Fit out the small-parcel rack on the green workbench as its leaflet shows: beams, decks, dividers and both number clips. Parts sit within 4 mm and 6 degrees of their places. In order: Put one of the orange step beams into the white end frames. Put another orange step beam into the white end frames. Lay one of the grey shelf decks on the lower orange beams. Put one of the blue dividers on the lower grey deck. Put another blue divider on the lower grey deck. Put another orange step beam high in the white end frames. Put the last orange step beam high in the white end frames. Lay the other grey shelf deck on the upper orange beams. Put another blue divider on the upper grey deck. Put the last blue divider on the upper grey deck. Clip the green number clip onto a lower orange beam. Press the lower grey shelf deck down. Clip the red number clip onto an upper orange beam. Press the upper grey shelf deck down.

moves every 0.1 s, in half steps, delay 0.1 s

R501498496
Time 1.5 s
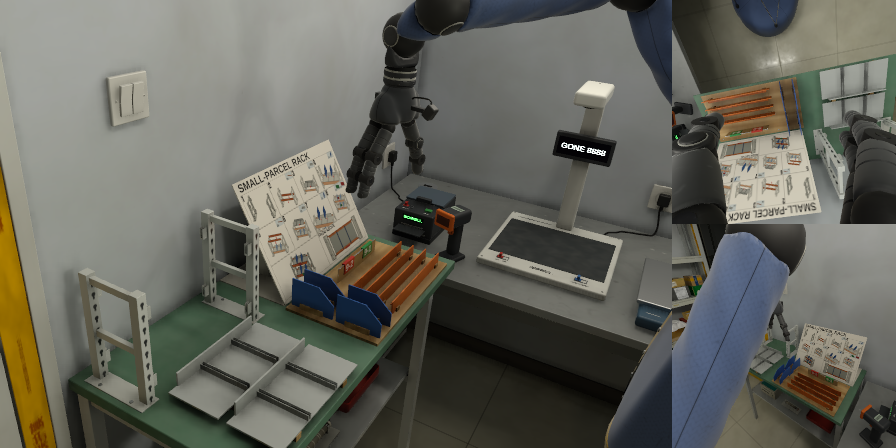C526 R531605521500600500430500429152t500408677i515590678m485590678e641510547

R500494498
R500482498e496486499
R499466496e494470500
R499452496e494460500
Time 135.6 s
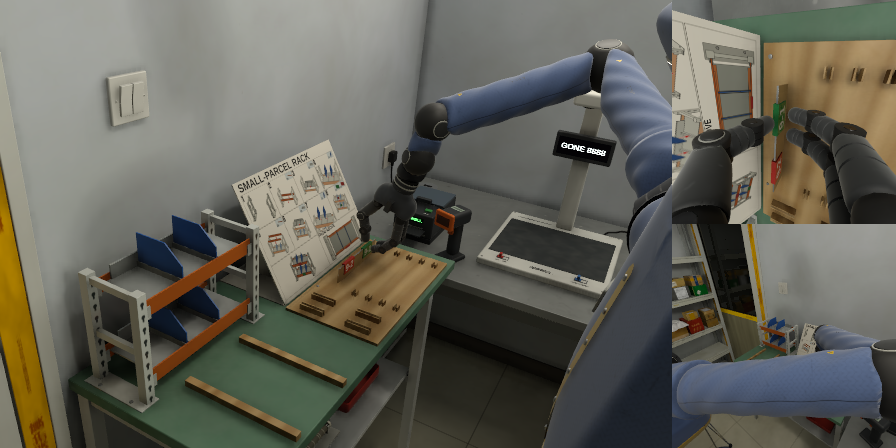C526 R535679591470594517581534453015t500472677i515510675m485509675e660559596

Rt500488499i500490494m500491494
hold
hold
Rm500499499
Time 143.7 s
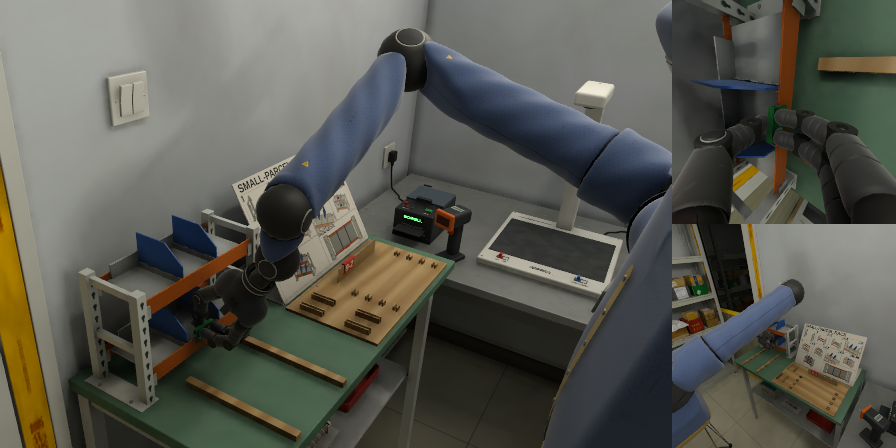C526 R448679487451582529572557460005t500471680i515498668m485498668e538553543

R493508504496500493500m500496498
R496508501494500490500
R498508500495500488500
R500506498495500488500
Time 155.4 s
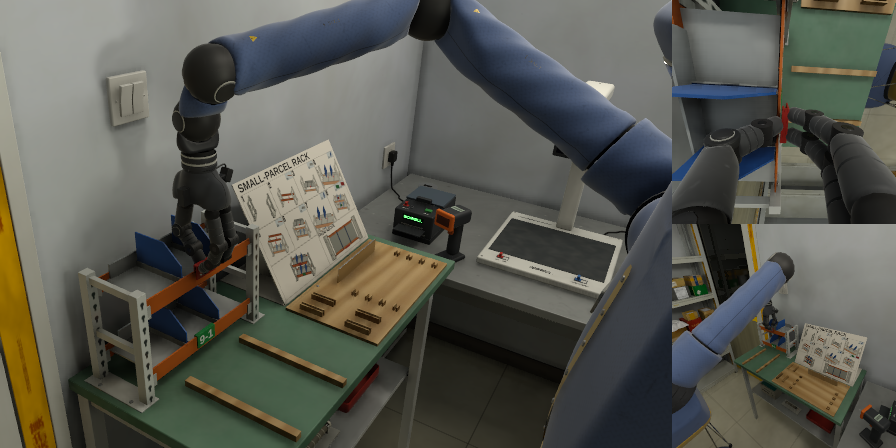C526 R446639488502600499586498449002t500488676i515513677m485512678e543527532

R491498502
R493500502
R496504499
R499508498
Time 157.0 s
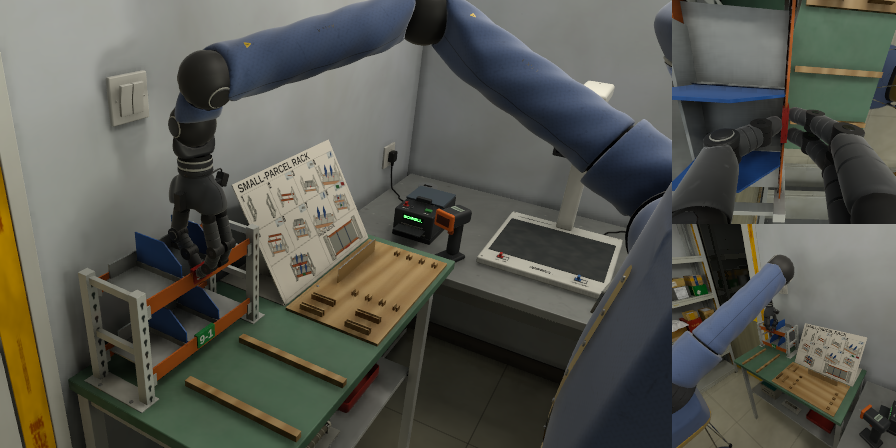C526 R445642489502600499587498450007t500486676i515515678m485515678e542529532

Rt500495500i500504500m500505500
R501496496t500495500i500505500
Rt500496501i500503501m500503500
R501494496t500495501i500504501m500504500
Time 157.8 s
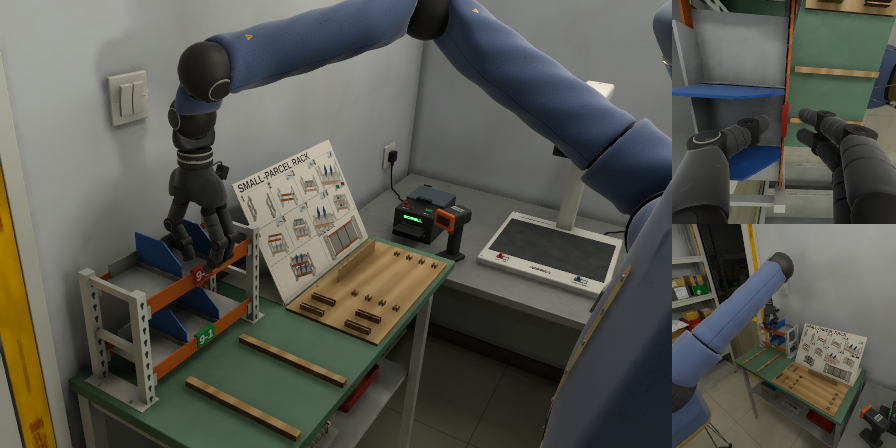C526 R445636489501600500587499450045t500465677i515532678m485533678e544525532

R551454478504500509500e540468522
R570456470507500512500
R586456464509500515500
R588454463509500515500
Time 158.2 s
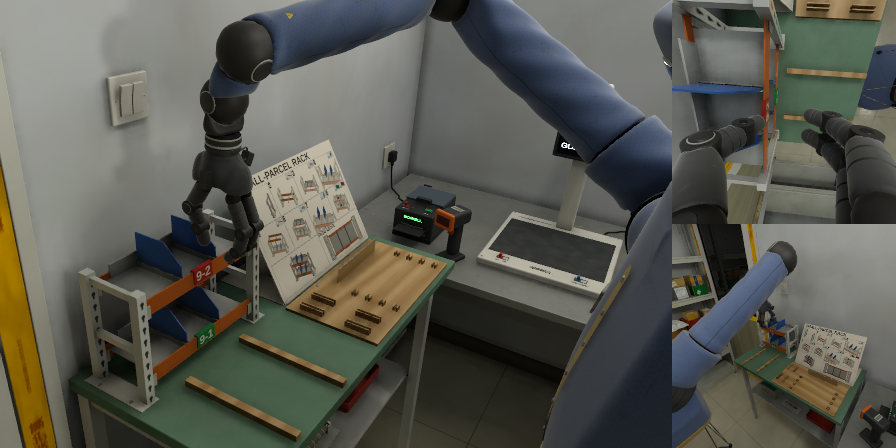C526 R457628485493600504586508450049t500463677i515535678m485535678e552518536

R579460466509500513500
R565466471508500510500e548452500
R547476477504500507500e543446486
R533482484e530462489
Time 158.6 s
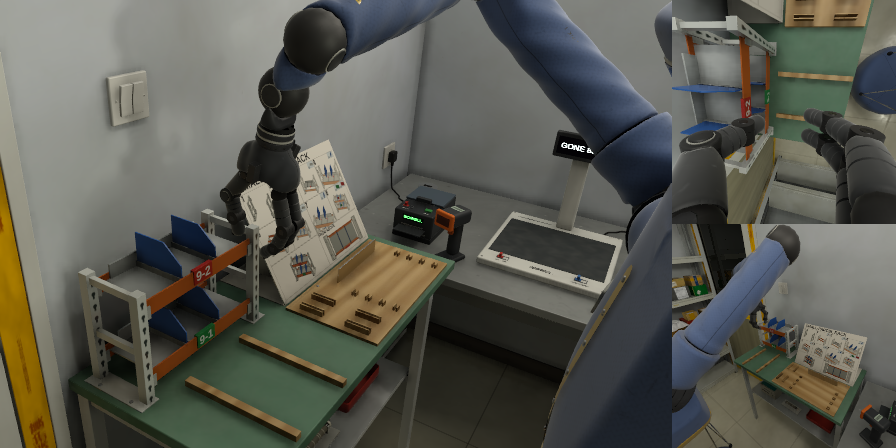C526 R473619478482598510585521451050t500463677i515535678m485535678e567505539

R517490490500500500500e511488499
hold
R500500498
hold
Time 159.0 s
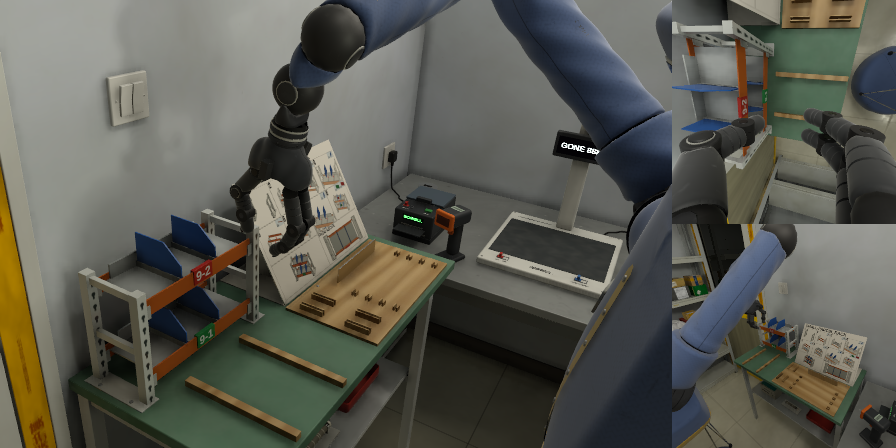C526 R475618477482598510585521451050t500463677i515535678m485535678e569503538

hold
hold
hold
R501498496
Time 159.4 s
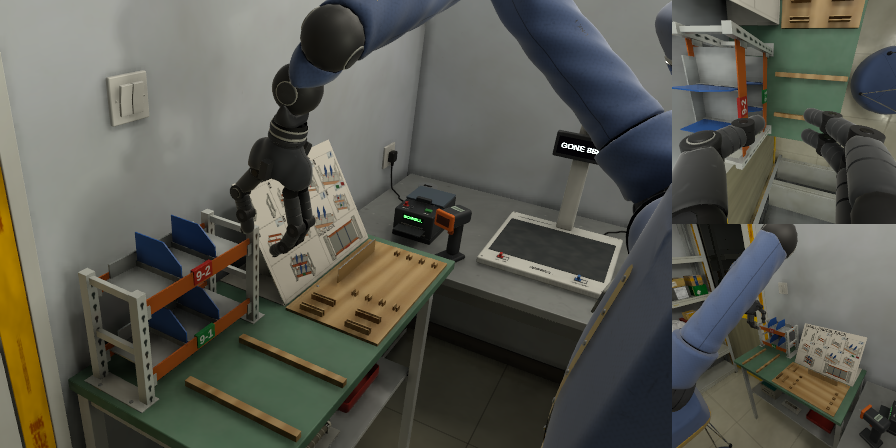C526 R475618477482598510585521451050t500463677i515535678m485535678e569503538

hold
hold
hold
hold
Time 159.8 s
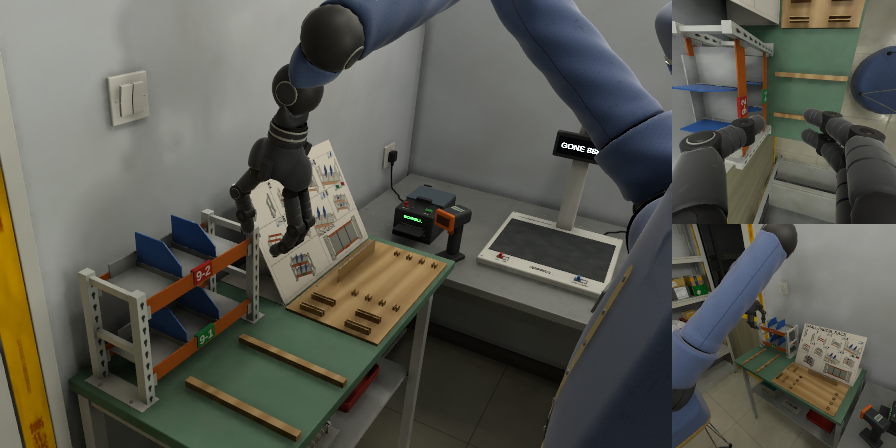C526 R475618477482598510585521451050t500463677i515535678m485535678e569503538

hold
hold
hold
hold
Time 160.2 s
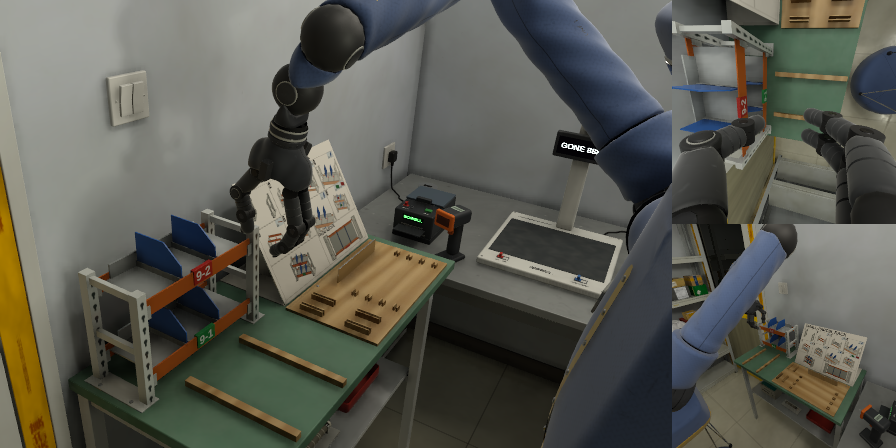C526 R475618477482598510585521451050t500463677i515535678m485535678e569503538

done
